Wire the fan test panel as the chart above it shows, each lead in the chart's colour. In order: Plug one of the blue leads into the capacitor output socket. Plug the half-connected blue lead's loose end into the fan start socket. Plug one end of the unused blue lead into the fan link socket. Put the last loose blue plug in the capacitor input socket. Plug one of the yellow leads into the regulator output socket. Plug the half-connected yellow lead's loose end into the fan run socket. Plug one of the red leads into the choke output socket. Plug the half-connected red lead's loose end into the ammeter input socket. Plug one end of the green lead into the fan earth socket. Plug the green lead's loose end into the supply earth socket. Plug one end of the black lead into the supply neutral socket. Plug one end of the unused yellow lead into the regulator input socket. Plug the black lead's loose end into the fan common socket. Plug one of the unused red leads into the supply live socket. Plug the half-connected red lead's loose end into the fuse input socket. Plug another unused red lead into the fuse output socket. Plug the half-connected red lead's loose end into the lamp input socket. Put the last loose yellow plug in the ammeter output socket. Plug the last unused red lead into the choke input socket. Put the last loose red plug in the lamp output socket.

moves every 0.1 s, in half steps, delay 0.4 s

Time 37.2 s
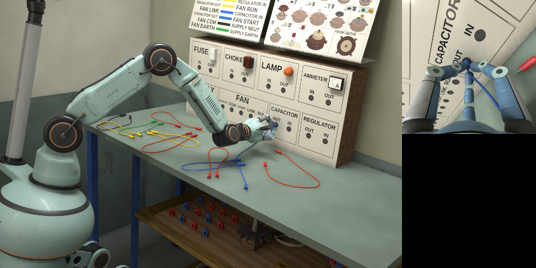C519 R573633664571507570489599500015t500484646i513507646m487508646e469564614

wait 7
R496500498
R494500495
R487494485497500501500
R477486474492500498500
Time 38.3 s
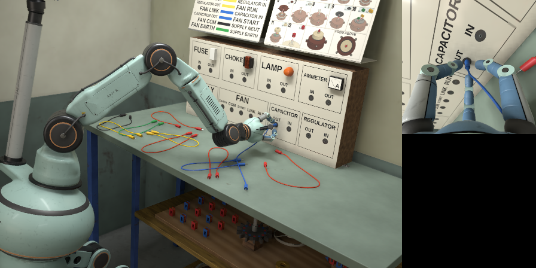C519 R573632664571507570489599501026t500479646i518511646m482511646e469564614

R465478457472496489500
R457474440448488480500
R456474433434480471500
R462480431428476466500
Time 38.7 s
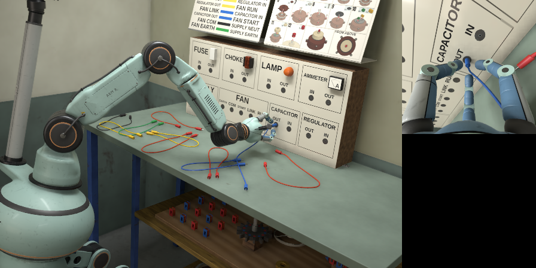C519 R571632661571509570489599499026t500479646i518511646m482511646e468563613

R471488435427472463500
R477492441428468464500
R481494442428466464500
R482494445429462462500i500499500
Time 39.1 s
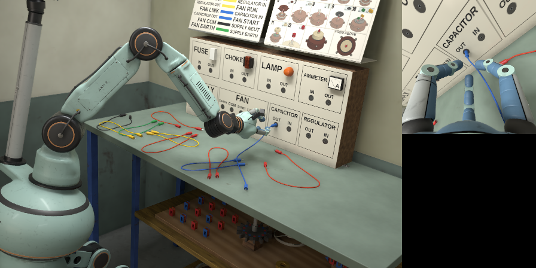C519 R561627649567524570508592461026t500479646i518511646m482511646e459552608

R483494446433458464500t500501499i498498499m502499499
R485498447434456467500t500506498i492495497m508495497
R487498448434454467500t500501500i498499499m502499499
R488498450436452468500t500505498i493496497m507496497
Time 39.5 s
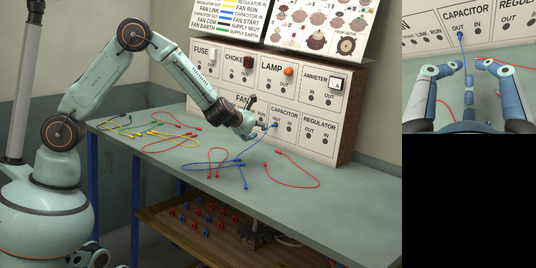C519 R556626636560544567543553427026t500479646i518511646m482511646e451545603

R490500451438448471500t500500502i502501502m498501502
R491502449439446474500t500502499i497498499m503498499
R491502449440444476500t500507497i491495496m509495496
R491500449439440478500t500499501i503502502m498501502
